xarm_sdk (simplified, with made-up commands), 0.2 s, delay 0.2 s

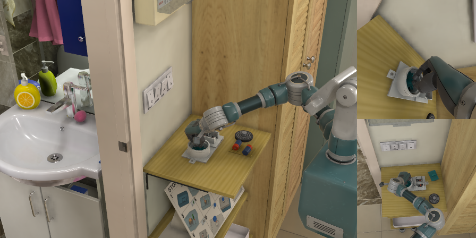R 639 -199 43, 2 -32 -95, 100 -5 4, 0, tips 12 37 123, 18 50 123, 6 45 63, -10 43 56, -22 42 51. Base. Camera -216 1143 1155, 49 -69 -53, -82 -57 -1
arm.set_servo_cartesian([638.7, -199.2, 42.7, 177.6, 18.6, 86.3])
arm.set_gripper_position(0)
arm.move_thumb(12.1, 37.1, 123.2)
arm.move_index(17.6, 50.0, 123.0)
arm.move_middle(6.4, 45.4, 62.5)
arm.move_ring(-10.0, 43.4, 55.6)
arm.move_little(-22.0, 41.9, 51.1)
base.move(0.0, 0.0, 0.0)

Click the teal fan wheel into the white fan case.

arm.set_servo_cartesian([636.9, -198.7, 43.9, 177.6, 18.5, 86.3])
arm.set_gripper_position(119)
arm.move_thumb(15.3, 25.7, 124.3)
arm.move_index(15.3, 67.3, 125.1)
arm.move_middle(6.4, 42.7, 70.3)
arm.move_ring(-9.9, 41.2, 62.4)
arm.move_little(-21.2, 40.3, 56.1)
base.move(0.1, -0.1, 0.0)
